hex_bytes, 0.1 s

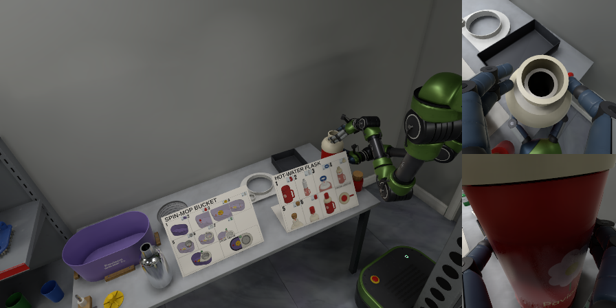R 453 1087 1324, -93 10 35, 36 0 93, 108, tips 0 -61 146, 12 64 147, -12 64 147. L 447 938 1324, -67 66 35, 48 2 88, 66, tips 0 42 145, 12 -41 147, -12 -41 146. Base. Camera 1205, -8 60 80, 99 14 0

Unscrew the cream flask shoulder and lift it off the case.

80080B7FE86D8017F64358008008008008008008008008007F27F78056697F195077E800800800800800800800800800800800800
